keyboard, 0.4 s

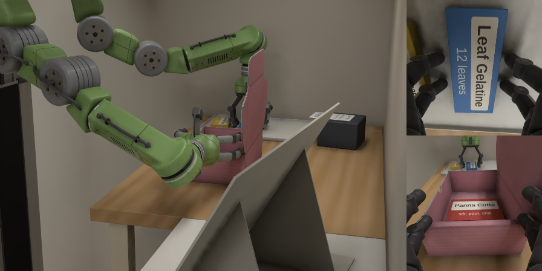R 18 365 1341, 27 10 96, 96 0 -27, 112, tips 18 -65 147, 18 64 147, -18 64 147, -18 -64 146. L 143 445 1855, 0 100 0, 97 0 -23, 69, tips 19 43 147, 18 -42 147, -18 -42 147, -18 42 146. Base. Camera 464, 0 25 97, 100 0 0

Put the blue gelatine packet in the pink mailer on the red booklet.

R> ring 0 -1 1 L> x31 thumb 0 -13 -2 index 0 18 -3 middle 0 18 -3 ring 0 -18 -3
